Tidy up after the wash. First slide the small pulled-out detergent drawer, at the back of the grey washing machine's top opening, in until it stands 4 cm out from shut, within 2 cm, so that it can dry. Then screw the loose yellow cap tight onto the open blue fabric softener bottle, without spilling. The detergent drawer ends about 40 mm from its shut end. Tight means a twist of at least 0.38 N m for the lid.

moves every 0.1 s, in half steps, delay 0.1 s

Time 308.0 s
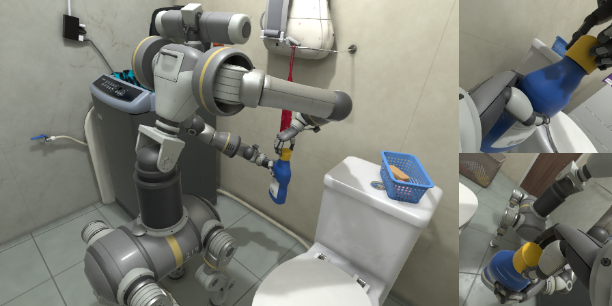C529 R562641506492600498406492467040t510504604i519558606m502556605r489548602l477550592e583568447 L562670509522521405403499477057t511494605i516424605m502424605r489426603l476428591e462625541

R501500504503570501500
R501500502503564501500
R504500502500558500500
R504500502500552500500t514547487i495470486m499479490
R505500504502548499500t517547487 Ll498503501
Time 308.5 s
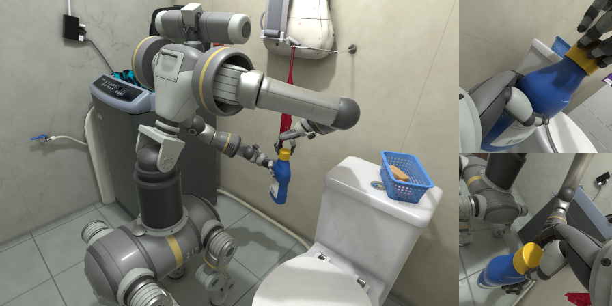C529 R561641507491600503405491529039t505505604i522557606m505557606r489548602l477550592e582568432 L562670509522521405402499478057t510494604i516425605m502424605r489425603l476427591e462625541

R505500504501544497500t520547486i495470485m501478489r501493497
R504500502501538497500
R504500502502526499500t521547486i496469485
R502500499t518547486i497470486m496480490r500498499
Rt519548485r500501501
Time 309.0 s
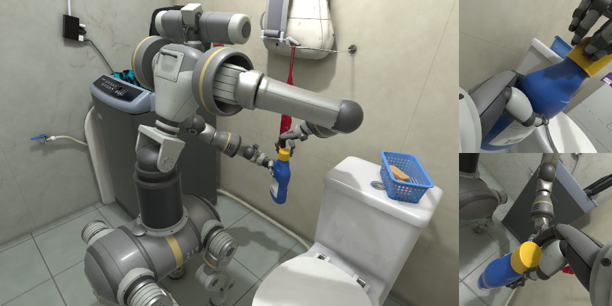C529 R561641508493600506419490558039t507505604i520557606m510556605r490542600l477550592e581567424 L562670509521521404402499479057t509494604i516425605m502424605r489425603l475427592e463625541

hold
R502498499499506498500
R503498501499518498500t520548485m495479490r500502501
R503498501502530499500
R503498501502536499500 Lt509452483l500503501
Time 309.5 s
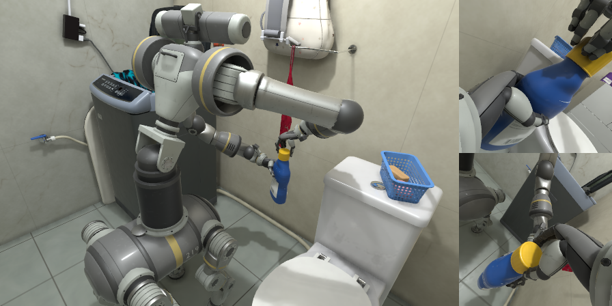C529 R562641508493600506423491564039t507505604i519557606m506555605r490544601l477550592e580567422 L562670509520521404402499479057t509494604i516425605m502424605r489425603l475427592e463625541

R503498501500534500500
R503498501500524500500m500483491
Rt509546480i500467486m500492499r500496498l500499500 Lt513450483i500526496m501515497r500507500
Rt505542480i501460483m501493502l500495500
Rt496529483i499480493m501492502r500497499l500492500 Lt520449483i499523497m499514498
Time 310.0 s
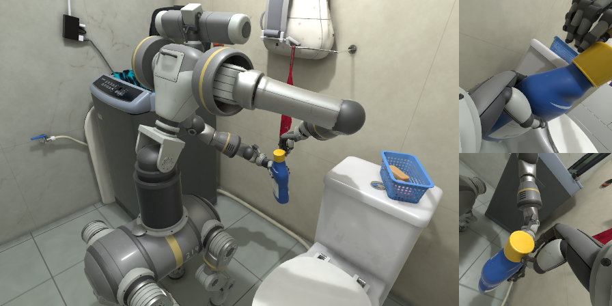C529 R563641509496600508437491577000t523532601i516535599m504535598r490543600l477549592e579566419 L561670509522521405402502478056t502496603i519428605m505426605r490424603l476424591e462625540

R490498500t496526485i499486494l500492500 Lt521449483r498507500
R493498500498500501500t495515494i500499500m499509505r499509503l497504502 Lt522449483
R493498500497500499500t492487505i502526507m498535509r499527504l496525502
R493498500496498498500t490470504i502548505m499547506r499538502l499534499 Lt522448482l498506501
R493500500494498499500t490469503i502548504r500530500l502528496
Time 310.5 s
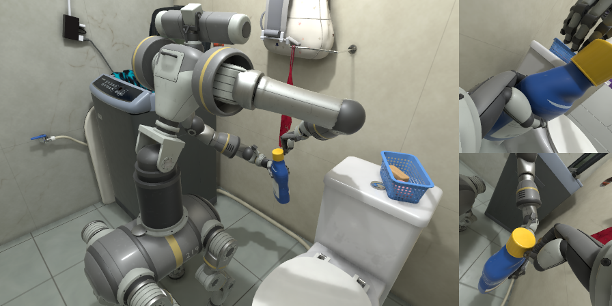C529 R564641509496600507437492578000t523531602i517534602m503541604r489551603l473551594e580565419 L561670509522520405403502478057t504496604i519428606m504425605r489424603l476424591e461625540

R494502502494500499500t494475500i501544499l503515496 Lt512449484i498525496r500506500l501506501
R494502502494498499500i501538493m500510498r501507499l503508497
R501498502496498498500t499494499i500516495l502507497 Lt504450484i499529495m501515498r502506500l502504501
R504498502498500497500i500499500
R504500502498500497500i500491504 Lt505451484m501516497l501503501
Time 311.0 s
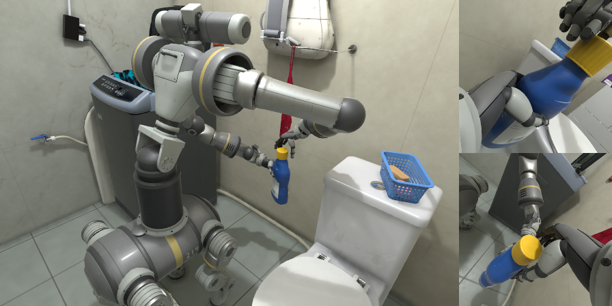C529 R564641509497600503437496577075t513498605i518591602m503580606r490582602l476580590e580565421 L562670509523520405403500477057t509495604i518426606m503425605r489425603l476427591e462625540

R503500501496500498500i500491503
R503498501496500498500
hold
R499498498 Lt506451484i499528495m501516497r501506500l501504501
R496500498
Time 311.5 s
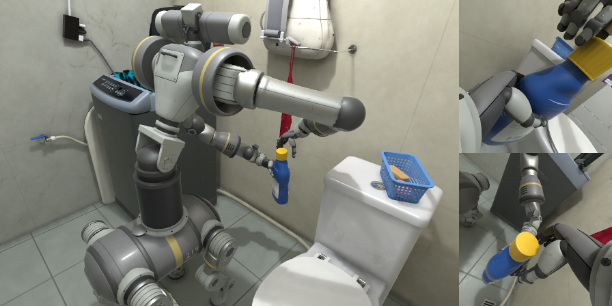C529 R565641509499600500437500578072t513497604i518582605m503581605r490582602l477583589e581565422 L562670509522521405403499477057t506495604i518426606m503425605r489425603l476425591e462625541

R496500498
R496500498
R496498498
R496498498 Li500528495m502516497l500504501
R498498497
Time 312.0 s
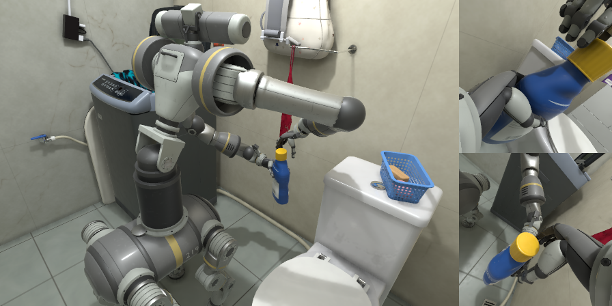C529 R564641509499600500437499577072t513497604i518582605m503581605r490582602l477583589e581565422 L562670509522521405403499477057t504495604i517426606m503425605r489424603l476425591e462625541

R498500497
hold
hold
hold
R493500497501494497500 Li500527495r500506500l499505501
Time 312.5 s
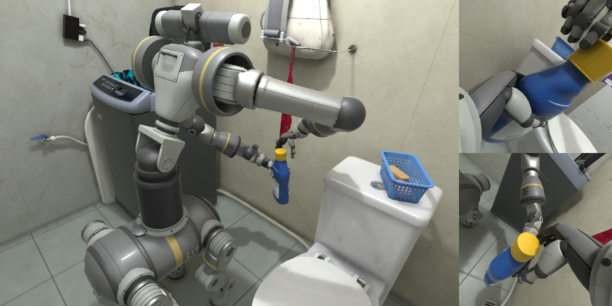C529 R564641508499600500437499577072t513497604i518582605m503581605r490582602l477583589e580564421 L562670509522521405403499477056t504495603i518427606m504425605r489424603l476424591e462625541

R487502495501486494500t500501500i500499500m500499500r500499500l500499501
R483504492500478493500
R482506491502472492500t500503500i500498500m500498500
R484506491502468489500t500504501i500498501m500499500r500497500l500498501 Ll498506501
R490504492502468489500t500514501i500492501m500496500r500493500l500494502e505494514
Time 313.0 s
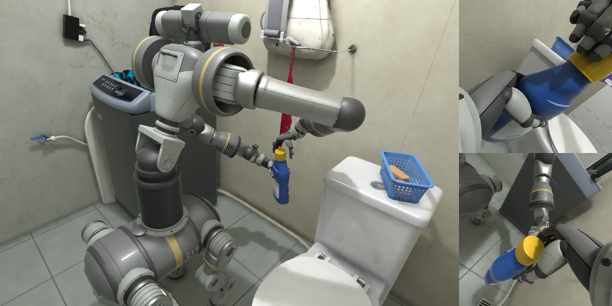C529 R561642507504600501425502567070t513498604i517580605m503580605r490581602l477581589e581565422 L562670509522521405403499477056t504495603i519427606m504425605r489424603l475424591e462625541

R494502495500472490500t500503500i500497500m500497500r500498500l500499500
R495500496502478492500t500502499i500498499m500495500r500497500l500499501
Rt500500499i500498499m500495500r500496500l500498501
R500498500500496500500t500503500i500496500m500495500l500493502
Rt500505500i500494500m500495500r500496500l500491501
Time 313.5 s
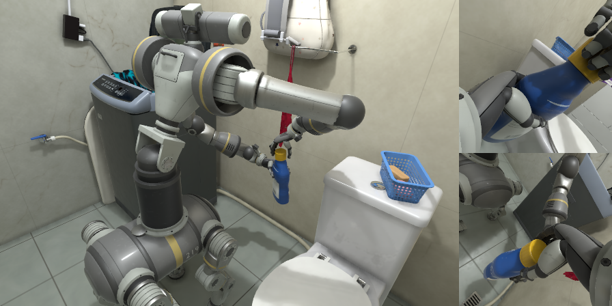C529 R559643506512599504413508548057t513505604i517575605m503575605r490576602l477578590e581564425 L562670509522521405403499477056t504495603i519427606m504425605r489424603l475425591e462625540

Rt500505500i500494500m500495500r500496500l500494500
R499500498i500495500m500498500r500495500l500496500
Rt500504500i500501500m500501500r500495500l500495500
Rt500504500r500495500l500495500
Rt500504500i500501500r500495500l500495500
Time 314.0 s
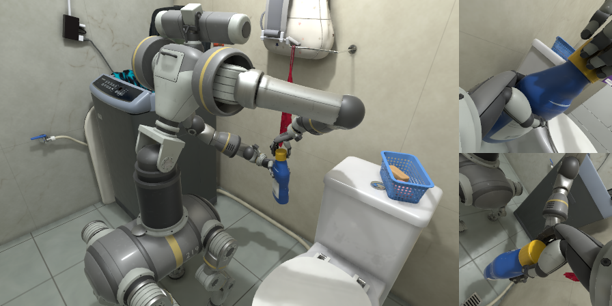C529 R559643506511599504413508548047t513511604i518570605m503571605r490569602l477568592e581564425 L562670509522521405403499477056t504495603i519427606m504425605r489424603l475425591e462625541

Rt500504500r499495500l500495500
Ri500497500m500499500r499500500l500503500
Rt501522495i500487499m500493499l500505500
Rt504538486i500478497m500488498
Rt505544479i499474494m500486497r501496499
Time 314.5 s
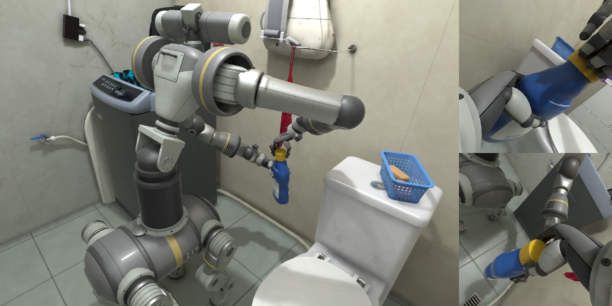C529 R559643506511599504413508548044t513515604i518570605m503572605r489566603l477566592e581564425 L562670509522521405403499477056t504495603i519427606m504425605r489424603l475425591e462625541

Rt505542480i499474494m501485497r501493499
Rt505543479i499471493m501482496r501492498l500497500
hold
R500498500502504499500
R498498501503516501500t504541481i498473494m501484497
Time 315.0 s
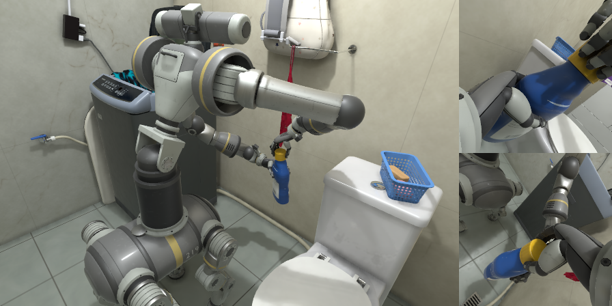C529 R559643506511599504413508548041t513517604i519569605m503571605r489565602l477565592e581564425 L562670509522521405403499477056t504495603i519427606m504425605r489424603l475425591e462625541

R497498499504528502500t504542480
R496500498504534502500t506544478i498472493m500483496
R497500499504534502500
R498498501504530502500t512544478i498473493r501492499
R500498500504524499500
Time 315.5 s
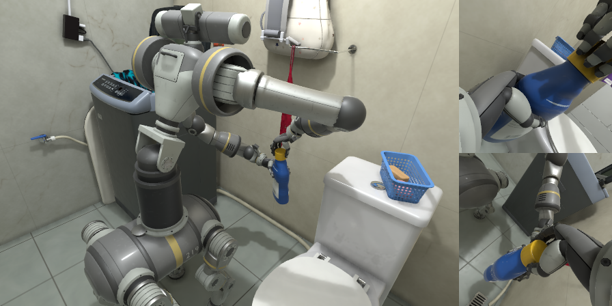C529 R559643505511599504426505567040t506517604i519568605m504572605r489567602l477565592e580564420 L562670509521521404402499478056t503495603i519427606m504425605r489424603l475424591e462625541

R500500500503518501500t517544478i497475494
R500500500502512499500
R503498501502510499500t520545477m498482496r500491499
R503498501502510499500
R503498501502510499500t521545476
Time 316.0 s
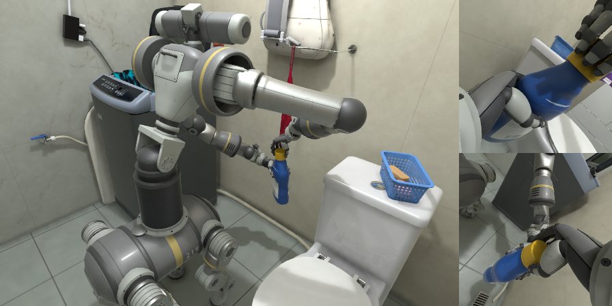C529 R558643505511599504435504576040t503517604i520567605m505572605r489568602l477565592e579564418 L562670509520520404402499479056t503494603i519427606m504425605r489424603l474424590e463624541

R503500501500510500500
R500500500500498500500 L500500500500500500500
R500498500 Li499526496r500506500l498507502
hold
Rt520545476i496474493m497481496
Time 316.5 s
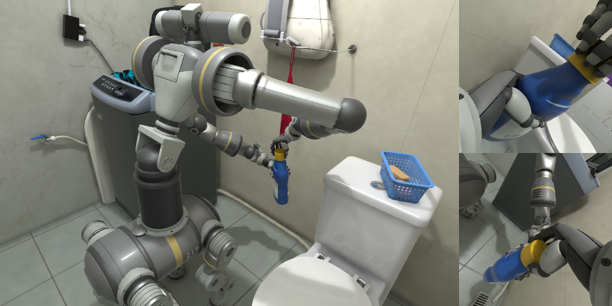C529 R558643505511599504434504575040t506517604i520567606m505572605r489566602l477565592e579564418 L562670509517520404402498482056t502494603i519427606m504425605r489423603l474424590e464624541

hold
R500498500500502500500 Lt505471496i500515499m501509499r500503500l500504501
R502498499500494500500 Lt500497500i500501500m500501500r500501500l500501500
R503496501499486498500m500483496 Lt501500500i500499500m500499500r500499500l500499500
R501496502499482498500 L500498500t502500500
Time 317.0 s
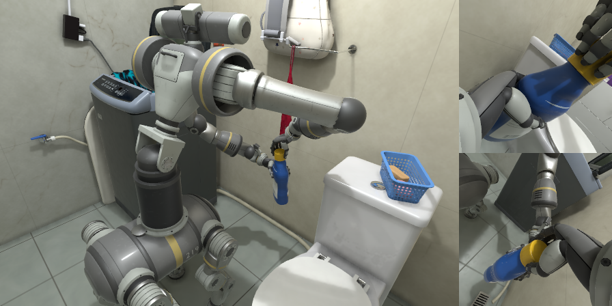C529 R558643505511599504431505572041t510516604i520568606m502571606r489565602l477565592e580564419 L562670509517520404402498482058t501496603i519427606m504424606r488423603l474423590e464624541

R500494500500482500500i498472492m502486496r500501500 Li500499500m500499500r500499500l500499500
R500492500498484501500t500543478i499470492m502488497r500505501 Lt504497501i500499500m500499500r500499500
R502492503498486504500t496541479i500470492r500503501 Lt505500500i500496500m500496500r500496500l500497499
R503492505499490506500t494541480m503489497r501498500 Lt511501501i499491500m499492500r501493500l501496499
R505492504497494507500t493540480r501494499 Lt514505501i498489499m499488499r501490500l502495498
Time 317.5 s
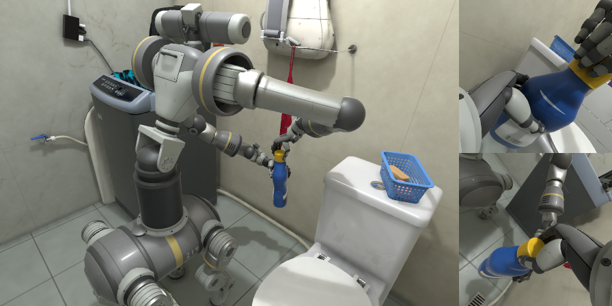C529 R559644505510599504420506560037t528519603i514570605m500567605r489563602l477565592e581565422 L562669509519520404402499480066t499501602i519423606m504421606r488420603l474420590e463624541

R507492503497498509500t492541480r500498499 Lt516507501i499490498m499491499l502495497
R508492502498500511500t491541480r500503500 Lt514508501i499495499m500496500l501494497
R509492496497500509500t491541479i503470492m504488496 Lt510508499
R509492489497500507500t491541479m504487496r500499500 Lt506504499
R509492477m504485496r501493499 Lt496500500l500498499
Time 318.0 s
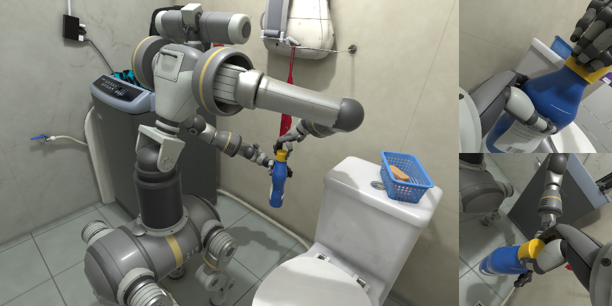C529 R561643506502600501418501557039t522519604i515571605m500569605r489563602l477565592e581566424 L562669509520520404402499480081t519511603i518410604m503410605r489410603l477414587e463624541

R510492464 Lt493498501
R510490450
R511490437i499472493 Lt496499500
R512490429
R507492425500504500500
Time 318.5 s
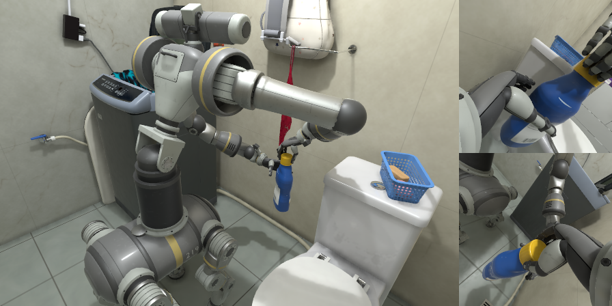C529 R564643494501600501418500557041t514517604i517569605m503571605r490564602l477565592e578564414 L562670509520520404402499479081t513511603i518411604m503410606r489410603l477412586e463624541

R501492422500506500500
R494492417500510500500
R488494407501514502500
R486498401501520502500
R486502398498526501500
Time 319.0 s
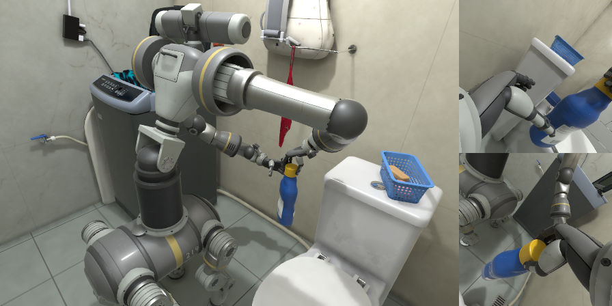C529 R564643469501600501424500565041t514517604i517569605m503571605r490565602l477565592e564556390 L562670509520520404402498480081t513511603i518411604m503410606r489410603l476412586e463624541

R486506398498532501500e430464429
R490506400500536500500t501543479e423468433
R493506401500536500500e425466442
R492508399500536500500e426468451
R493508396500538500500e425472457
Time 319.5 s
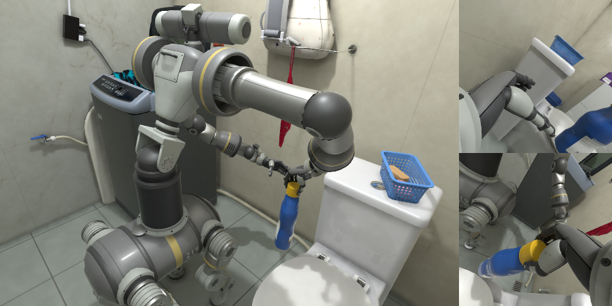C529 R561646441500600501449500586041t513517604i517569605m503571606r490565602l477565592e544547374 L562670509520521404402499480081t513511603i518411604m503410606r489410603l477412586e463624541

R493508396500538500500e420482460
R490508400500536500500e418492464
R491508402500536500500e418498468
R492508406500534500500e424502474
R493510415500530500500e436508481
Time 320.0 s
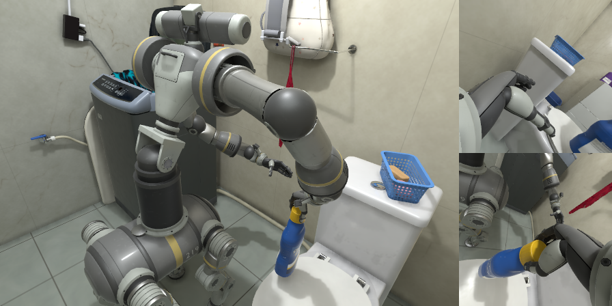C529 R559650415500600501479500598041t512516604i517569605m503571606r490565603l477565592e527545366 L562670509520521404402498480081t513511603i518411604m503410606r489410603l476412586e463625541

R496512433500524500500
R497518456500516500500
R498522475500510500500
R499522488500506500500
R499520496
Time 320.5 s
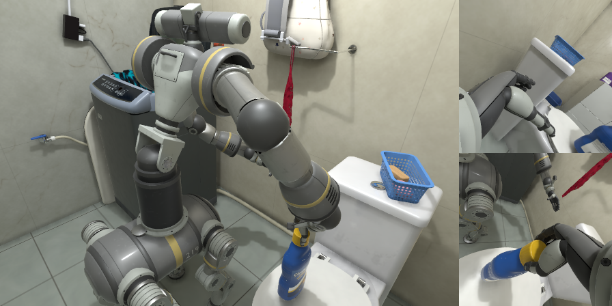C529 R557656399500600500499500600041t512516604i517569605m503571606r490565602l477565592e517550363 L562670509520520404402498479081t513511603i518411604m503410606r489410603l476412586e463624541

R499520498
R500520500
R500520500
R498512501
R497508499t503541482i500476495m501486497r500492498
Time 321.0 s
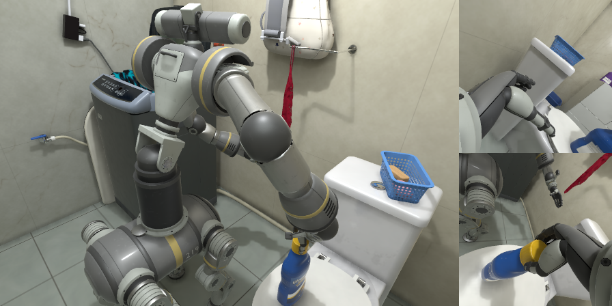C529 R557663398501600501500499600041t511516604i517568605m503570605r490565602l477565592e518555363 L562669509520521404402499479081t513511603i518411604m503410606r489410603l476412586e463624541

Rt504544478i500474493m501484496
R499508498
hold
R500500500500500500500i498474494r501493499
hold
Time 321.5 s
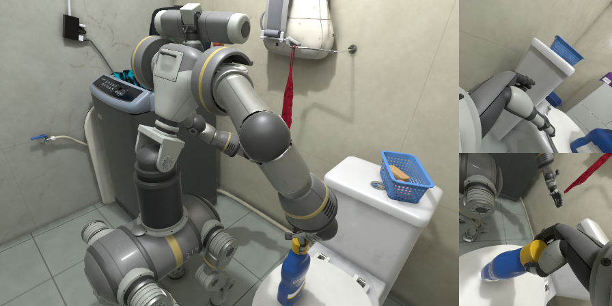C529 R557663398501600501500499600041t511516604i518568605m503570605r489564602l477565592e518555363 L562670509520520404402499479081t513511603i518411604m503410606r489410603l477412586e463624541

hold
hold
R500500500
hold
hold
